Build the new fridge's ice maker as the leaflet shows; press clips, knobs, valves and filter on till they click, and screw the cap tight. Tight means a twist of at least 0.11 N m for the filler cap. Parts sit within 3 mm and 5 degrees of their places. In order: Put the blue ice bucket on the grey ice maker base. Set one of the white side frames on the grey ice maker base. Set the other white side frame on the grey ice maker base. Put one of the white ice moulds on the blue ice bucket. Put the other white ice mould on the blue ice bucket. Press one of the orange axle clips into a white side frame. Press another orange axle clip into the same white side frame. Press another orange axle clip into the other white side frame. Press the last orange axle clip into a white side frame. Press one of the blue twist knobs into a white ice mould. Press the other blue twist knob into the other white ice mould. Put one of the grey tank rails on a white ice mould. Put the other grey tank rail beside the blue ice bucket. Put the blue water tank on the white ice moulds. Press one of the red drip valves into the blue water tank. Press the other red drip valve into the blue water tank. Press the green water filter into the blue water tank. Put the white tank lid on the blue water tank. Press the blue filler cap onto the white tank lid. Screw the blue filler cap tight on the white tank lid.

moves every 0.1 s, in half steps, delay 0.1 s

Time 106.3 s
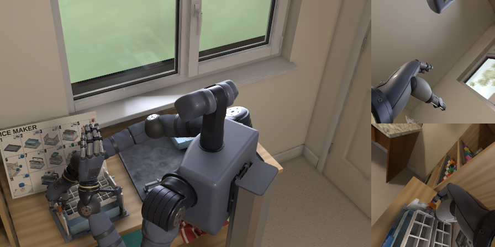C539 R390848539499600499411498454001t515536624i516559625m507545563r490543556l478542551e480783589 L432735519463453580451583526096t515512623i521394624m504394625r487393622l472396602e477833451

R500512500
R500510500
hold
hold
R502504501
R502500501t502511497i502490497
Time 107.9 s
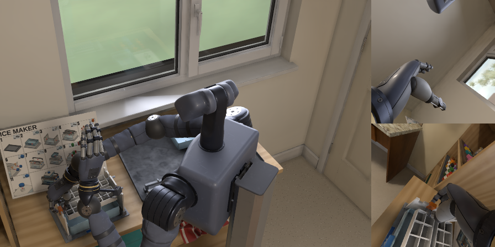C539 R390849540499600499411498454009t515530624i515564625m507543567r490542559l478541553e480783589 L432735519463453580451583526096t515512623i521394624m504394625r487393622l472396602e477833451

Rm499500504r499500503l500500503
Rm499500502r500500502l500500502
Rm500500502r500500502
Rm500500502
R500494500m500501502r500499501l501500501
R500474500500502500500r500499501
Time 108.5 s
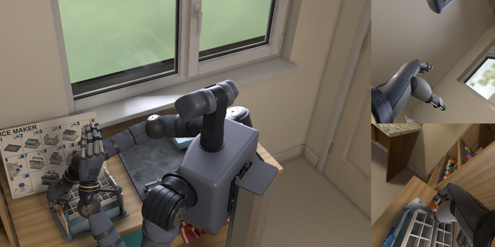C539 R390849540499600499411498454009t515530624i515564625m506543573r490541565l478540558e480783590 L432735519463453580451583526096t515512623i521394624m504394625r487393622l472396602e477833451

R502454504501508498500t500496500i500504500
R518452521504518498500t500495500l500499501
R536464544507528497500
R552480567508534495500
R561492579508538495500
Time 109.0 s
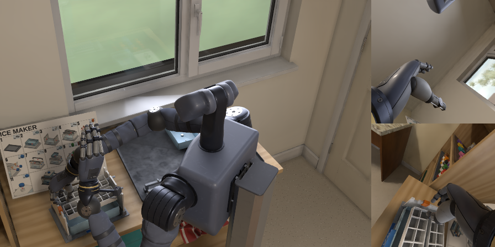C539 R394839544500600501406500466015t514526624i515568625m506544574r490540566l479539559e482778598 L432735519463453580451583526096t515512623i521394624m504394625r487393622l472396602e477833451

R566496582509538496500
R570498580510536495500e546488562
R574498578509536494500e546488558
R578500575508536495500e552492557
R581502573508532495500
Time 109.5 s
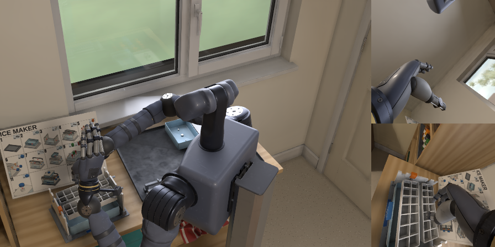C539 R412837567504600509400504500016t514525624i515568625m506544574r490540566l479539560e494775616 L432735519463453580451583526096t515512623i521394624m504394625r487393622l472396602e477833451

R585500571508530495500
R589500566506530494500
R591502562506528494500e561494541
R591502562509528494500e561492539
R591502562508528495500e566492537
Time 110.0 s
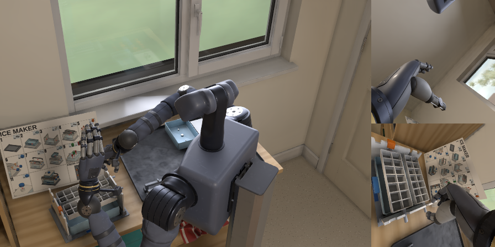C539 R436837586510599512405506529016t514525624i515568625m506544574r490540566l479539560e511775630 L432735520463453580451583526096t515512623i521394624m504394625r487393622l472396602e477833451

R593504562506528494500
R593502562506528494500
R592502561508528495500
R592502561506528494500e573486523
R592502561506528494500
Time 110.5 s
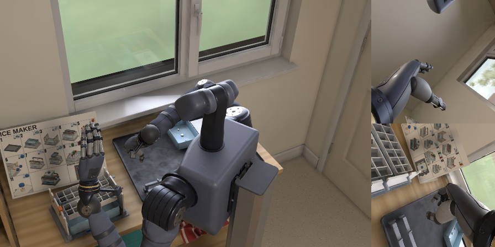C539 R461837603516597515416505554016t514525624i515568625m506544574r490540566l479539560e531773639 L432735520463453580451583526096t515512623i521394624m504394625r487393622l472396602e477833451

R591504562508528495500
R593508559508528495500
R592512556508526495500
R594520553505522496500
R594526550504520498500e588480496
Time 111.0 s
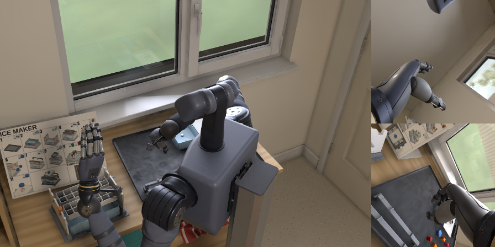C539 R486839620524596516433504574016t514525624i515568625m506544574r490540566l479539560e553770642 L432735520463453580451583526096t515512623i521394624m504394625r487393622l472396602e477833451

R594532546504516498500
R594538543504514498500
R594544538504512498500
R592548537504510498500
R591548536503512499500
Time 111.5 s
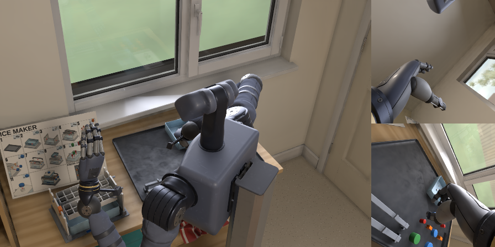C539 R512848632528595515445502584016t514525624i515568625m506544574r490540566l479539560e577765639 L432735520463453580451583526096t515512623i521394624m504394625r487393622l472396602e477833451

R592548535503512499500
R592548535503512499500
R587546534503510499500
R574536528501508498500
R553526522501508498500
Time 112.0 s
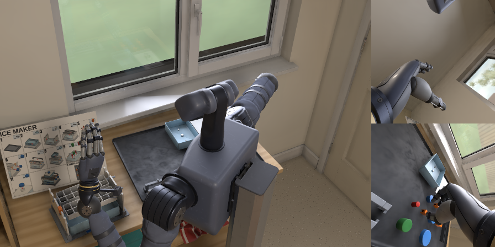C539 R540863643530594515455501589016t514525624i515568625m506544574r490540566l479539560e591760634 L432735520463453580451583526096t515512623i521394624m504394625r487393622l472396602e477833451

R529514511
hold
hold
hold
hold
R498516503502498501500
